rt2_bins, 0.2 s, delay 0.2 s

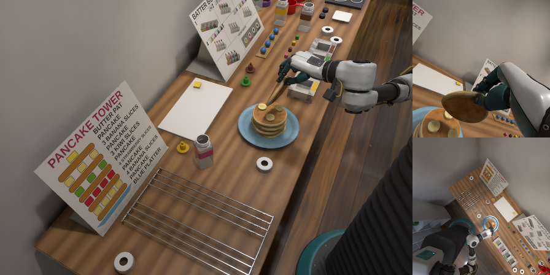R 364 -418 1093, 40 -41 -82, 58 -58 57, 0, tips 15 36 126, 24 51 126, 6 51 127, -10 40 64, -22 39 58. Base. Camera 667 312 1760, -5 -63 -77, -99 13 -4

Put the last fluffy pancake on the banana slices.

0 142 115 124 128 128 128 255 128 128 128 128 128 128 128 128 128 128 128 128 128 128 128 128 128 128
